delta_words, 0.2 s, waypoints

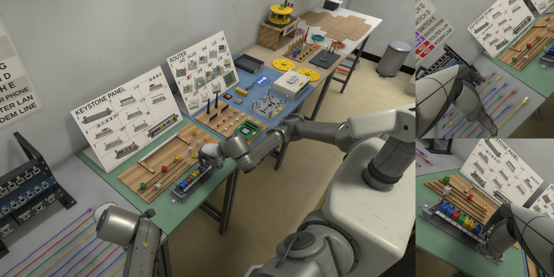R 38 920 750, -1 100 2, -77 -2 64, 18, tips 15 26 134, 16 74 135, 7 47 80, -11 44 71. L -234 803 406, 0 100 0, 62 0 -78, 104, tips 9 10 133, 25 -112 135, 6 -113 135, -11 -113 131. Base. Camera 995, 3 71 71, 100 -5 0

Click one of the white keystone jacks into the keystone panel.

R right 2 down 14 tipnear 1 tipright 1i500501501m500500500r499500499 L left 1 away 1 tipaway 0t500500500i500500500m500500500 B500500500
